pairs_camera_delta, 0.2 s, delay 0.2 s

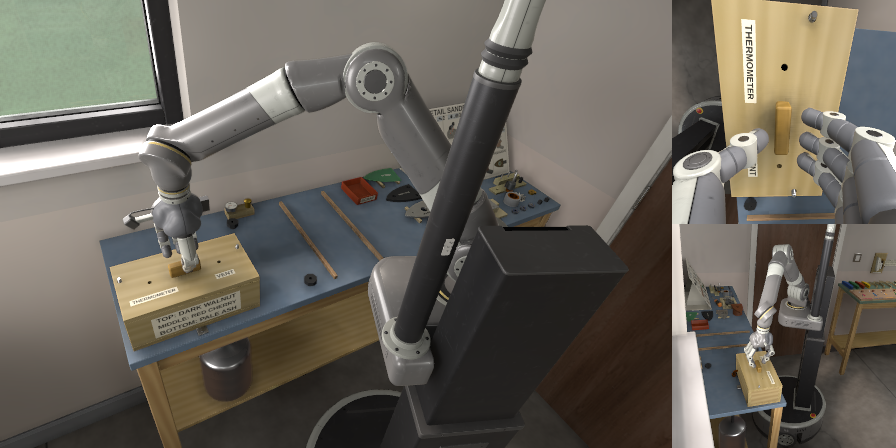R -346 70 965, -14 73 67, -50 -63 59, 36, tips 0 -31 176, 30 29 178, 0 29 178, -30 28 178. Base. Camera 866, 11 -77 -63

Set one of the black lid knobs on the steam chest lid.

position x=+56 y=-20 z=+5 rotation rx=+1.0 ry=-8.8 rz=-7.9 grip=-1 thumb thumb_x=+0 thumb_y=+0 thumb_z=+0 index index_x=+0 index_y=+0 index_z=+0 middle middle_x=+0 middle_y=+0 middle_z=+0 ring ring_x=+0 ring_y=-1 ring_z=+0 | base forward=+0 left=+0 turn_left=+0.0
